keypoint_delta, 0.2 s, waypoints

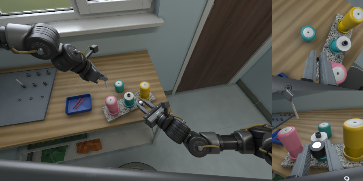R 27 552 320, -65 23 73, 75 0 66, 27. L -153 477 419, 40 86 33, 64 0 -77, 7. Base. Camera 690, 0 81 58, 100 0 0

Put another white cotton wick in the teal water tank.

R501501500520500517481500482 L581490496510500468526500468 B500500500
